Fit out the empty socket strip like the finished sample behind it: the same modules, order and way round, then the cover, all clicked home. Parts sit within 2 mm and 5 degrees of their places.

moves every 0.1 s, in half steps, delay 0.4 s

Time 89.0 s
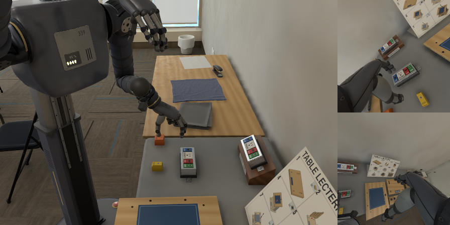C530 R483553432500600500581500441096t515488623i521606624m504606625r487607622l472604602e427503374 L495655474500600501400500500072t515497624i524410626m506410626r490460566l479461559e442628547

hold
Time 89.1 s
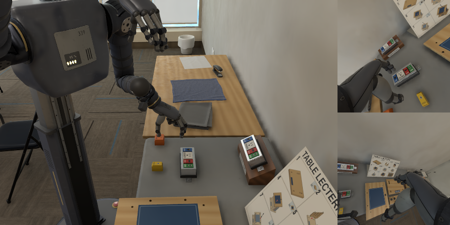C530 R483553432500600500581500441096t515488623i521606624m504606625r487607622l472604602e427503374 L495655474500600501400500500072t515497624i524410626m506410626r490460566l479461559e442628547

done
